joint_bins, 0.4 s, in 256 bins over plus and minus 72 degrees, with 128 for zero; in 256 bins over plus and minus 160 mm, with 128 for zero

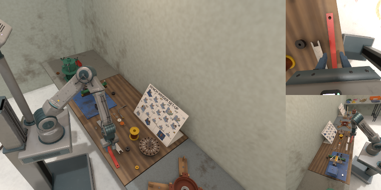R joints -16 44 -51 127 60 39 -1, 414 -174 879, 0 0 -100, -98 -21 1, 40. Torso joints 558. Base. Camera 311 -853 2033, 30 67 -68, 94 -33 9

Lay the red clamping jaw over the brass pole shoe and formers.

134 134 137 127 138 123 121 93 128 128 128 128
